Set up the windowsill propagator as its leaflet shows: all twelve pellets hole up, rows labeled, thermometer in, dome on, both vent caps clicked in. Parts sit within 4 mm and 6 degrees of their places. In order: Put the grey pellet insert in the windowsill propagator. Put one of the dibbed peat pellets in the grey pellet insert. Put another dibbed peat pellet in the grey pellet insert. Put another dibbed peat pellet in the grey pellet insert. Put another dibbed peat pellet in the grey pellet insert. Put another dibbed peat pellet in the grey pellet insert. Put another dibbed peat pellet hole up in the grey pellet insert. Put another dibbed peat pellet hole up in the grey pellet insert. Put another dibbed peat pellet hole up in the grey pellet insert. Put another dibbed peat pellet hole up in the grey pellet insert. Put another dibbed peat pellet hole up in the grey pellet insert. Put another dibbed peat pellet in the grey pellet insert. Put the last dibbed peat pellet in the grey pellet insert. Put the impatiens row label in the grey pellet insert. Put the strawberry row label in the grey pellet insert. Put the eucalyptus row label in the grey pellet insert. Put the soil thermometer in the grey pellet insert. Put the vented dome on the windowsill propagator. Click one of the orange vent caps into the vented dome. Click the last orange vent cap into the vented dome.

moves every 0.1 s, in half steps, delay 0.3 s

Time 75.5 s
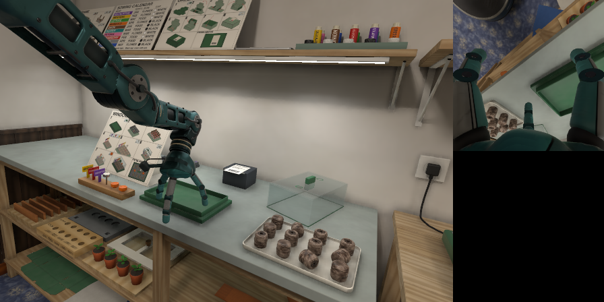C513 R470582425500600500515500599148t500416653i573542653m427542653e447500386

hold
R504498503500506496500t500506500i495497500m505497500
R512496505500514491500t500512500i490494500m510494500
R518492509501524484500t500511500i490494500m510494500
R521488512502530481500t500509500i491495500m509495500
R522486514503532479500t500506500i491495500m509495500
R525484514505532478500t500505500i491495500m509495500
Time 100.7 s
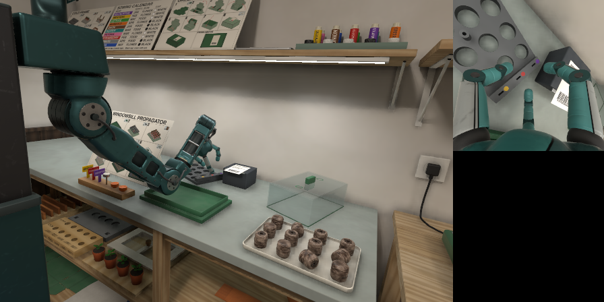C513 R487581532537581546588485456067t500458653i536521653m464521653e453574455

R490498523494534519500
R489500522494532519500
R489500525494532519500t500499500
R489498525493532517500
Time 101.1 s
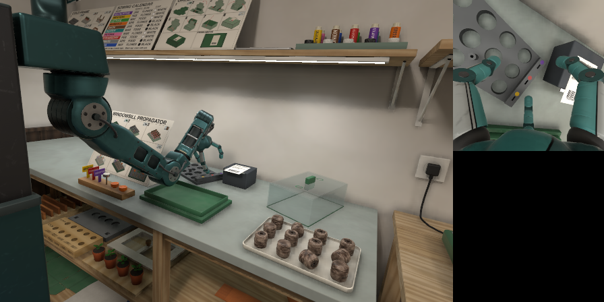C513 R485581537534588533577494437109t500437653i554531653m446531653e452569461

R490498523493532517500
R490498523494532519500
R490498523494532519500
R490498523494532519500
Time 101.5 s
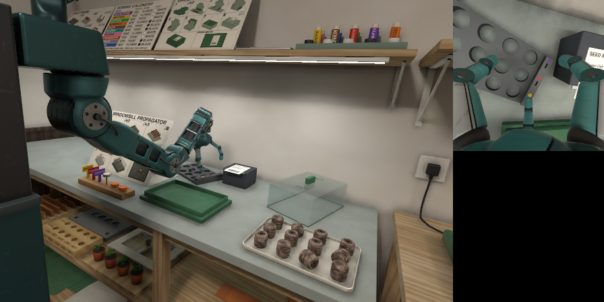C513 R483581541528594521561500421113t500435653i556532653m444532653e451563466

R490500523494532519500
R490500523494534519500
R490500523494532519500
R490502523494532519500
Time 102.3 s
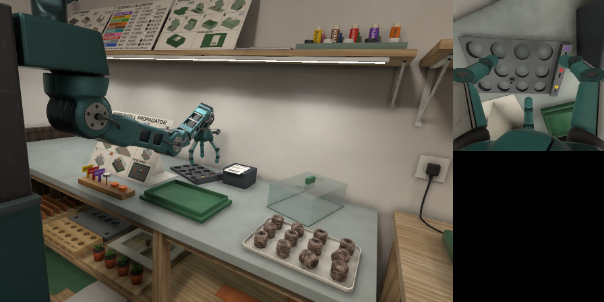C513 R478581550506600502517501402113t500435653i556532653m444532653e451546475

R501512501
hold
hold
hold
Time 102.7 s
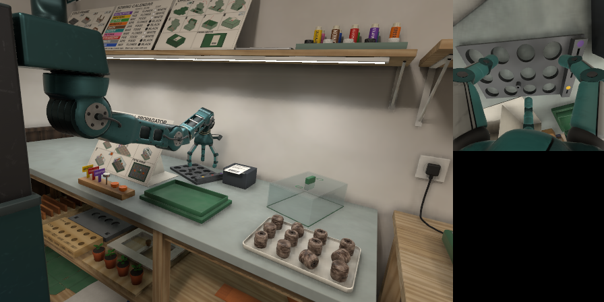C513 R477587552500600500507500400113t500435653i556532653m444532653e451543476

hold
hold
R496518499500494500500
R490534496500488500500
R490544496500488500500
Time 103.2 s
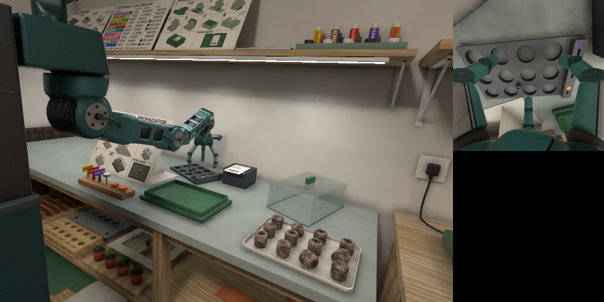C513 R477587553500600500507500400113t500435653i556532653m444532653e451543476

R494540498500490500500
R497536497
R500526500
R500512500
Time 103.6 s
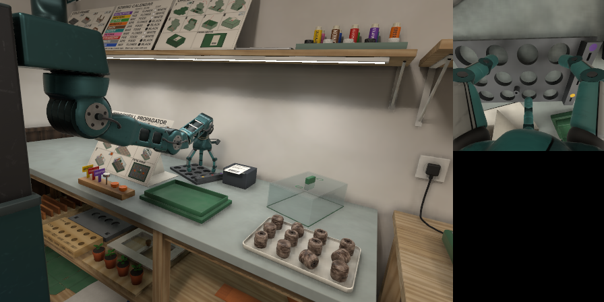C513 R475594552500600500514500401113t500435653i556532653m444532653e450546476

R500504500
Rt500504500i498499500m502499500
Rt500509500i493496500m507496500
Rt500512500i490494500m510494500
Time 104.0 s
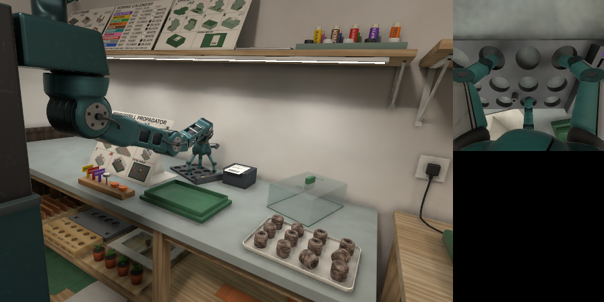C513 R475598552500600500516500401114t500435653i556532653m444532653e450548475

Ri490494500m510494500
Rt500505500i491495500m509495500
Rt500492500i496498500m504498500
Rt500496500i495497500m505497500
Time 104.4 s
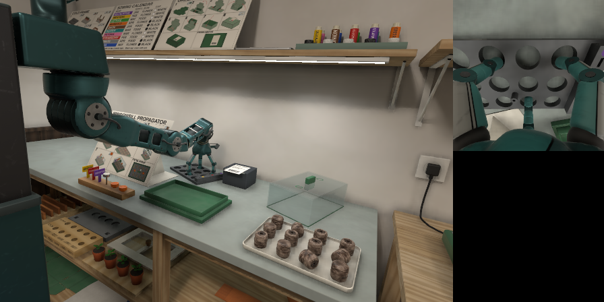C513 R475598552500600499516499401098t500444653i550529652m450529653e450548475

Rt500505500i486492499m514492499
Rt500517499i477487496m523487496
Rt500516498i476486495m524486495
Rm524486495
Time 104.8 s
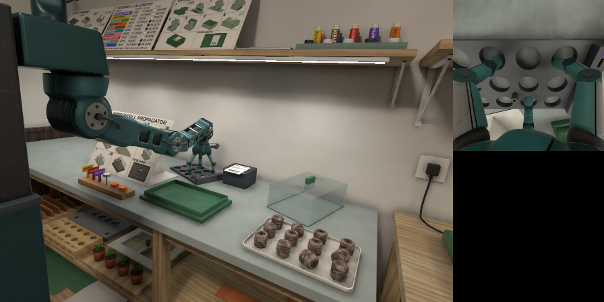C513 R475598552500600500516499401096t500441653i547527652m452528653e450548475

hold
Rt500512499
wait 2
R501476501
R501446501
R500414503
R500402497
R504394490
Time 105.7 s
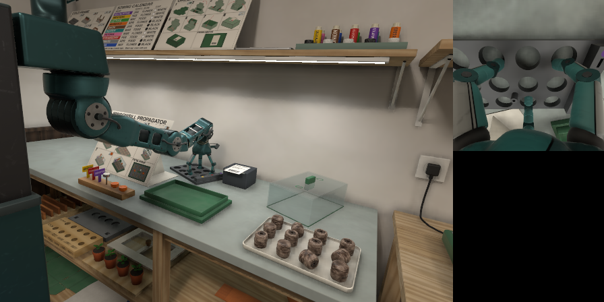C513 R475597552500600499516499401090t500446652i545526652m454527652e450547475

R514402478500498500500
R533432454500496500500
R549462429499494501500i476488495m524487495
R560486414499492501500i476488495m524487495
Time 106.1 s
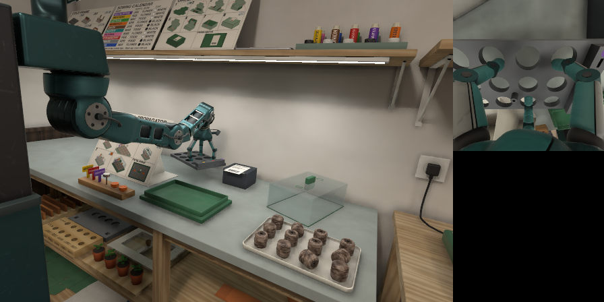C513 R475578551500600500516500401090t500446652i545526652m454527652e451541477

R560496411499492501500i476488495m525487495
R558502413499492501500i476488495m525487495
R555502420499492501500i476488495m525487495
R546500433497492500500i476488495m525487495
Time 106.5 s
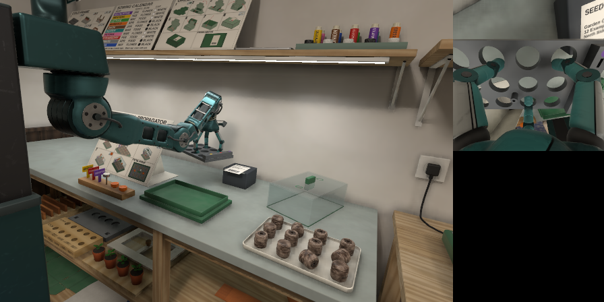C513 R484568539500600501519500402090t500446652i545526652m454527652e458544472

R532500451i476488495m525487495
R518500473500498500500i476488495m525487495
Ri476488495m525487495
Ri476489495m525487495
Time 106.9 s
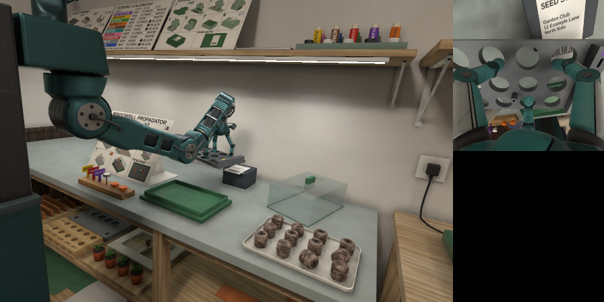C513 R494568524500600501524501403090t500446652i545526652m454527652e466550464

Ri476489495m525487495
Ri476489495m525488495
Ri476489495m525488495
Ri476489495m525488495
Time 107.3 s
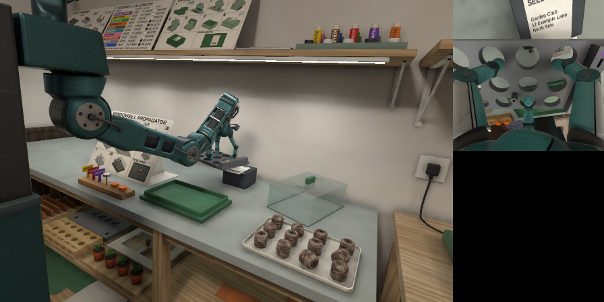C513 R498569519500600500526500403090t500446652i545526652m454527652e468551462

Ri476489495m525488495e499496499
Ri476489495m525488495
Ri476489495m525488495e497492497
Ri476489495m525488495e496492496
R500500500i476489495m525488495e496490496
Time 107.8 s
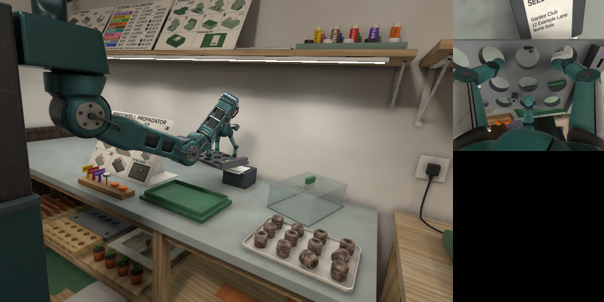C513 R498568519500600500526500403090t500446652i545526652m454527652e468551462

Ri475489495m525488495e496492496
Ri475490495m525488495e494488495
Ri475490495m525488495e495486493
Ri475490495m525488495e494484492
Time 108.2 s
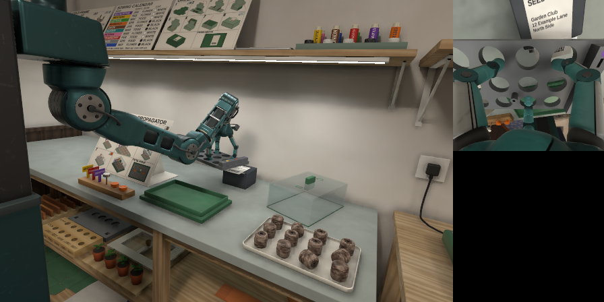C513 R498569519500600500526500403090t500446652i545526652m454527652e467549461

Ri475490495m525488495e494484492
Ri475490495m525488495e494480492
Ri475490495m525488495e492480491
Ri475490495m525488495e492478491
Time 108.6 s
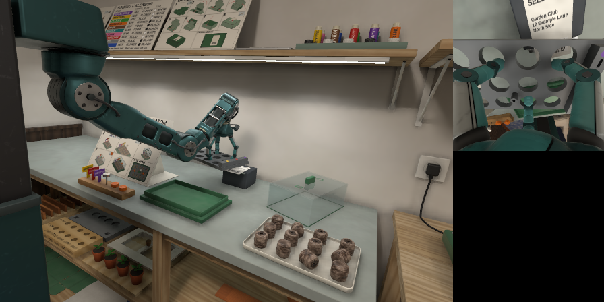C513 R498569519500600500526500403090t500446652i545526652m454527652e466547460

R499500499i475490495m525488495e492476491
Ri475490495m525488495e492476491
Ri475490495m525489495e492474491
Ri475490495m525489495e492472491
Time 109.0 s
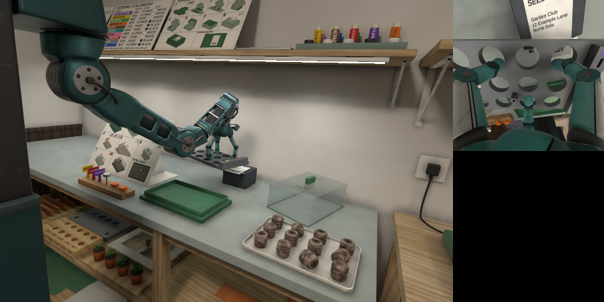C513 R498569519500600500526500403090t500446652i545526652m454527652e464543458

Ri475490495m525489495e492470491
Ri475491495m525489495e492470491
Ri475491495m526489495e494468492
Ri475491495m526489495e494468492
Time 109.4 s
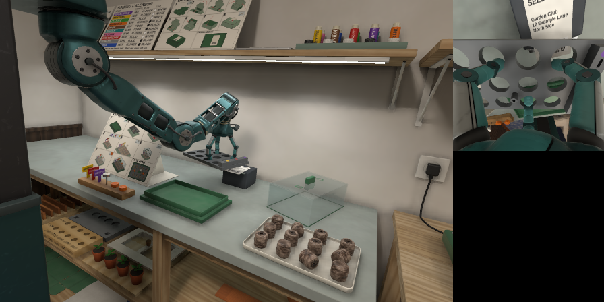C513 R498569519500600500526500403090t500446652i545526652m454527652e463537456

Ri475491495m526489495e495466493
Ri475491495m526489495e495466493
Ri475491495m526489495e494466495
Ri475491495m526489495e496464496
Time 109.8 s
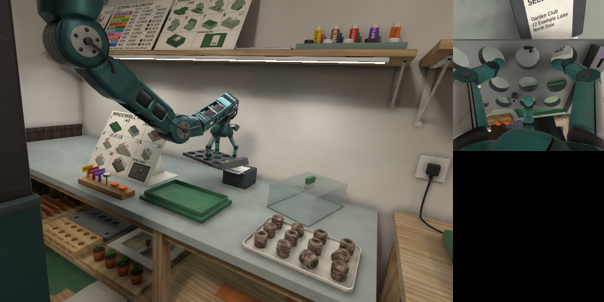C513 R498569519500600500526500403090t500446652i545526652m454527652e461531454

Ri474491495m526489495e496462496
Ri474491495m526489495e496460496
Ri474491495m526489495e497462497
R500498500i474491495m526489495e499464499
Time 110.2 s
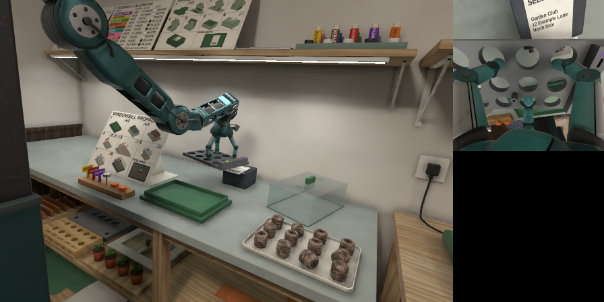C513 R498569519500600500526500403090t500446652i545526652m454527652e460524453

Ri474491495m526489495e499468499
Ri474491495m526489495e500470500
Ri474491495m526489495e500472500
Ri474492495m526489495e500474500
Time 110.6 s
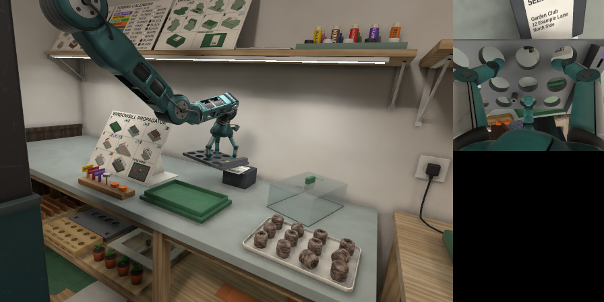C513 R498569519500600500526500403090t500446652i545526652m454527652e459516452

Ri474492495m526489495e500476500
R500496500i474492495m526489495e501478501
Ri474492495m526489495e501482501
Ri474492495m526489495
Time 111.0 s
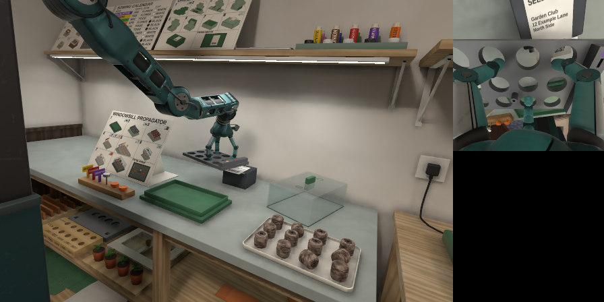C513 R498569519500600500526500403090t500446652i545526652m454527652e459510452

Ri474492495m526489495e501490501
Ri474492495m526489495
Ri474492495m526489495
Rt500511499i474492495m526489495
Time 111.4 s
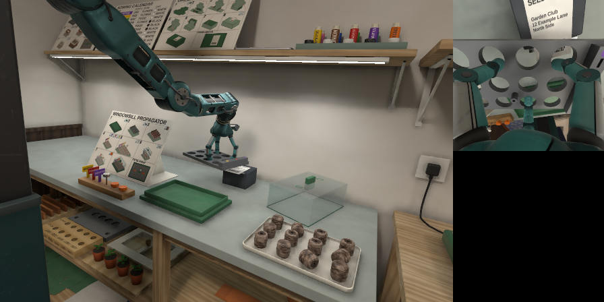C513 R498569519500600500526500403090t500446652i545526652m454527652e459506452

Ri474492495m527489495
Ri474492495m527489495
Ri474492495m527489495
Ri474492495m527489495
Ri474492495m527489495 B493500500
Ri474492495m527489495 B483500500
Ri474492495m527489495 B478500500
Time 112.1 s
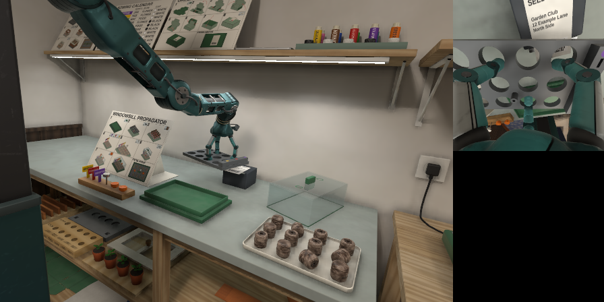C513 R498569519500600500526500403090t500446652i545526652m454527652e459505452

Ri474492495m527489495 B484500500
Ri474492495m527489494 B488500500
Ri474492495m527489494 B481500500
Ri474492495m527489494 B467500501
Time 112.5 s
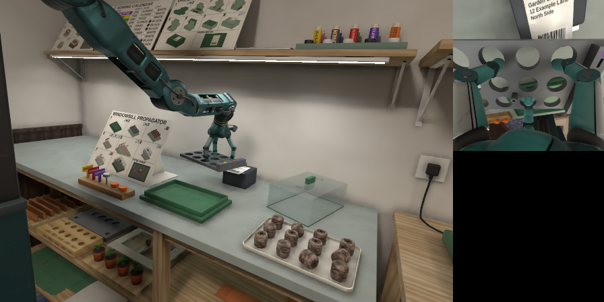C513 R494569514500600500526500403090t500446652i545526652m454527652e456505447

Ri474492495m526490495 B458500501
Ri474492495m526490495 B460500501
Ri474492495m526490495 B471500500
Ri473492495m526490495
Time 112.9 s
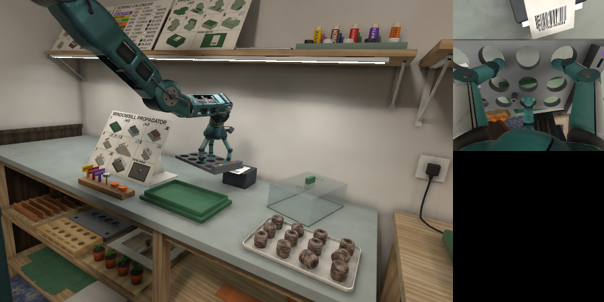C513 R490570507499600499526500403090t500446652i545526652m454527652e452505440

Ri473492495m526490495
Ri473492495m526490495
Ri473492495m526490495
R497494495i473492495m526490495
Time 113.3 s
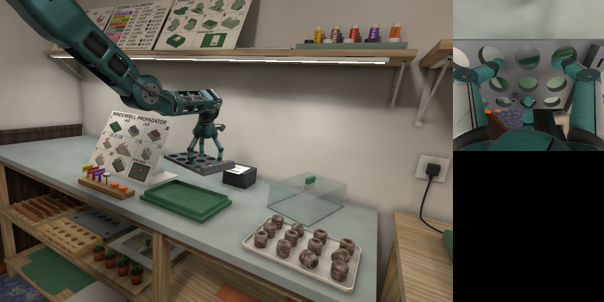C513 R483567495501600501526501403090t500446652i545526652m454527652e446505429

Ri473492495m526490495
Ri473492495m526490495
Ri473492495m526490495
Ri473493495m526490495
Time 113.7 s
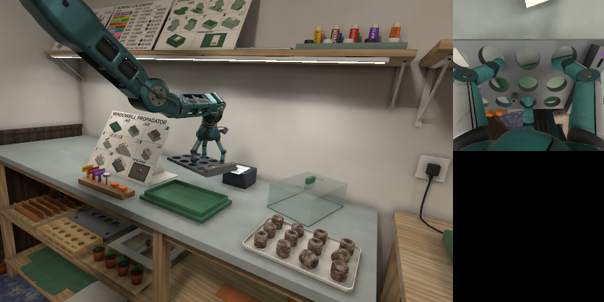C513 R485569498500600500526500403090t500446652i545526652m454527652e446505430

Ri473493495m526490495
Ri473493495m526490495
R499496492497494497500i473493495m526490495
R501498487494486495500t500510500i473493495m526490495
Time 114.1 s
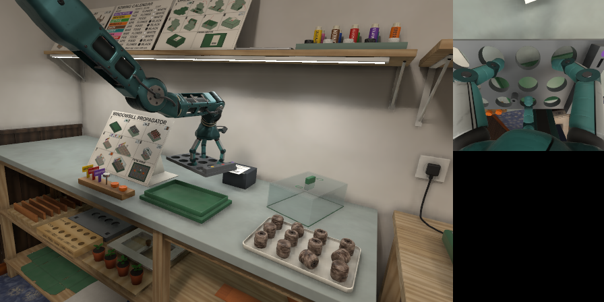C513 R484569497500600500526500403090t500446652i545526652m454527652e446505430

R505502486490476491500i473493495m526490495
R509506487487470488500i473493495m527490495
R510504485484466488500i473493495m527490495
R509502484484464488500i473493495m527490495
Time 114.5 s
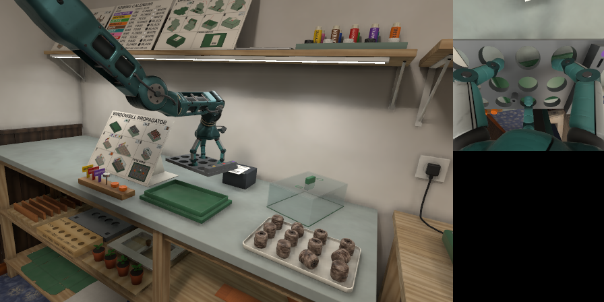C513 R485569495503600498532497405090t500446653i545526652m454527652e446504430

R507500483487464488500i473493495m527490495
R507500483487464488500i473493495m527490495
R510498485487464491500i473493495m527490495
R511498488487464491500i473493495m527490495
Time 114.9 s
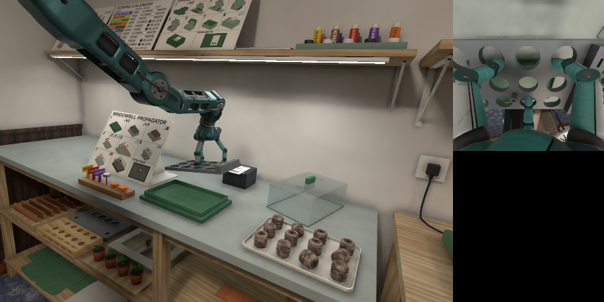C513 R487570492513598489553483417090t500446653i545526652m454527652e447501433

R509500490487464491500i473493495m527490495
R505500491488464492500i473493495m527490495
R505496491490462494500i473493495m527490495
R505494491490462494500i473493495m527490495
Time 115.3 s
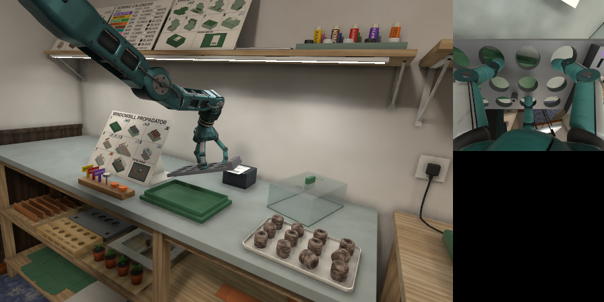C513 R489570489524596485571472436090t500446653i545526652m454527652e448498435

R504496493488462495500i473493495m527490495
R502498494488462495500i473493495m527490495
R503498497490462496500i473493495m527490495
R501496496489462498500i473493495m527490495
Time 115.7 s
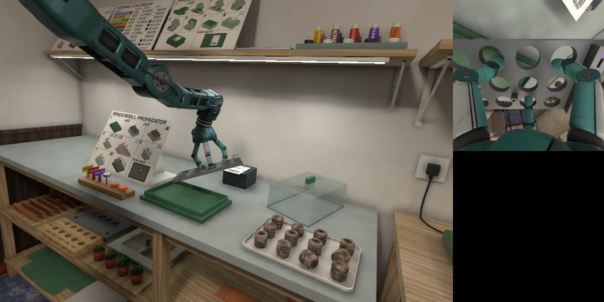C513 R491569487533593486584464459090t500446653i545526652m454527652e447496437

R500494497490464499500i473493495m527490495
R497496497490462499500i473493495m527490495
R496498496489462501500i473493495m527490495
R496498496490462502500i473493495m527490495
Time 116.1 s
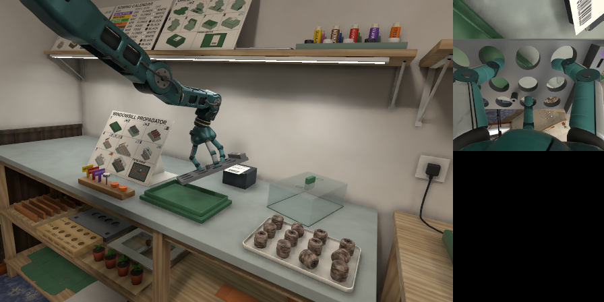C513 R492569487539592488591460487090t500446653i545526652m454527652e447494439

R494496498489462504500i473493495m527490495
R491498498489462504500i473493495m527490495
R491496498490462505500i473493495m527490495
R490500496490462505500i473493495m527490495
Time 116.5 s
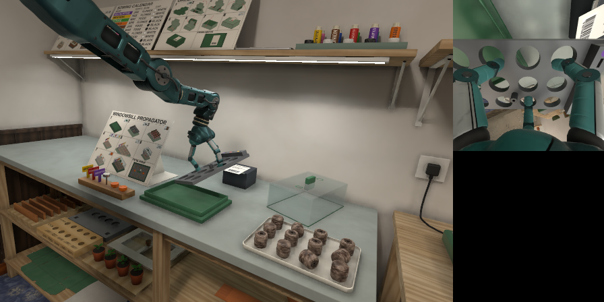C513 R491569486540591493591461515090t500446653i545526652m454527652e447492441

R489498498490462505500i473493495m527490495
R487498497491464508500i473493495m527490495
R486500495489464509500i473493495m527490495
R486500495489464509500i473493495m527490495
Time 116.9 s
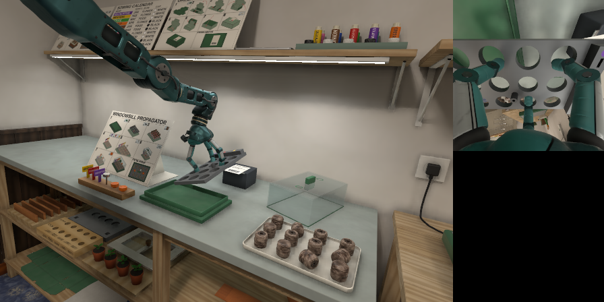C513 R489569486539592498584466543090t500446653i545526652m454527652e446490442

R483498495489462509500i473493495m527490495
R483498493491462510500i473493495m527490495
R483500493491464510500i473493495m527490495
R481502491489464512500i473493495m527490495
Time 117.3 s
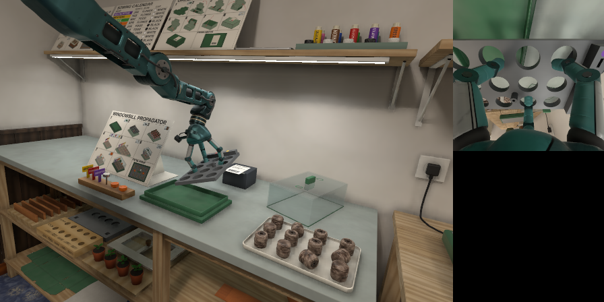C513 R486569485533594501571475566090t500446653i545526652m454527652e445488444

R481500494489464512500i473493495m527490495
R480500493489464512500i473493495m527490495
R480502493491464513500i473493495m527490495
R481504491492464512500i473493495m527490495
